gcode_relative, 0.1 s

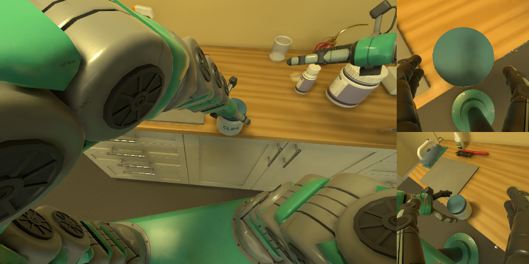R 368 -346 315, 67 52 -53, 43 -85 -30, 126, tips 0 -75 146, 12 74 147, -12 74 147. L 402 -185 108, 39 -44 -81, -75 -66 0, 124, tips 0 71 145, 12 -70 147, -12 -70 147. Camera 20 -12 580, 56 -9 -83, -17 -99 0

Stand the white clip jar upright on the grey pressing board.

T2 G91 G1 X2.8 Y-3.8 Z-10.7
